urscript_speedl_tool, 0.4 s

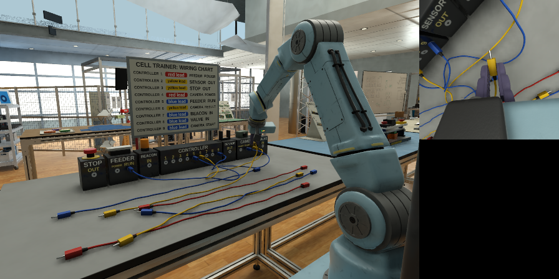R 181 179 984, -5 89 45, 99 0 11, 13. Base. Camera 293, 0 17 99, 100 1 0

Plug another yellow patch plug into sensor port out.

speedl(in_tool([0.049, -0.101, 0.111, 0.32, 0.00, -0.66]), a=5)
rq_move(255)
set_base([0.000, 0.000, 0.000])
